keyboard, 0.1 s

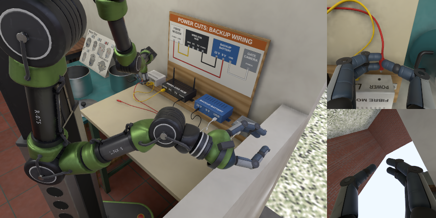R 244 406 407, 95 8 30, -22 -53 82, 22, tips 0 -20 146, 12 19 147, -12 19 147. L -134 812 1348, -5 100 -5, -67 0 75, 0, tips 0 9 124, 12 -8 130, -12 -9 130. Base. Camera 865, 1 61 80, 100 -2 0

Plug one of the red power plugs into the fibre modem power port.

R> x1 L> d2 f1 w1 x1
